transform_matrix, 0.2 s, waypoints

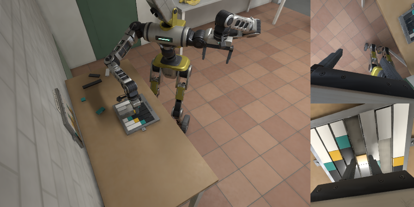R 503 -64 32, 0 0 -100, -66 -75 0, 38. L 301 349 377, 0 0 -100, 0 -100 0, 110. Base. Camera 1160 377 975, -60 -27 -75, -36 93 -5
right matrix: 0.754 -0.657 0.002 0.503 -0.657 -0.754 0.003 -0.064 0.000 -0.003 -1.000 0.032; gripper: 0.038
left matrix: 1.000 0.002 0.001 0.301 0.002 -1.000 -0.001 0.349 0.001 0.001 -1.000 0.377; gripper: 0.110
base: 0.000 0.000 0.000

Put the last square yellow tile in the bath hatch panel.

right matrix: 0.753 -0.658 0.002 0.503 -0.658 -0.753 0.006 -0.064 -0.002 -0.006 -1.000 0.037; gripper: 0.044
left matrix: 1.000 0.002 0.000 0.301 0.002 -1.000 -0.001 0.349 0.000 0.001 -1.000 0.377
